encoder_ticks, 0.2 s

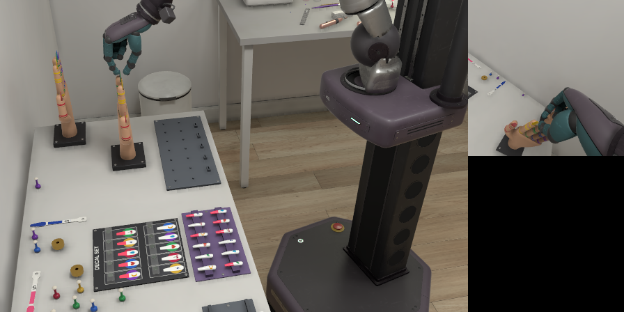R joints 29 26 11 91 -2 19 -6, 634 -185 1035, 12 -4 -99, 96 -24 12, 0, tips 15 36 123, 16 57 124, 6 44 72, -9 40 64, -21 39 58. Torso joints 654. Base. Camera 922 966 1629, -37 -72 -58, -90 44 1
2380,2346,2177,3081,2029,2270,1984,0,15,36,123,16,57,124,6,44,72,-9,40,64,-21,39,58,654,0,0,2048

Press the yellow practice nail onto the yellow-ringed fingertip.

2381,2347,2179,3083,2030,2266,1983,5,15,33,124,15,61,125,6,44,73,-10,40,65,-21,39,59,654,0,0,2048
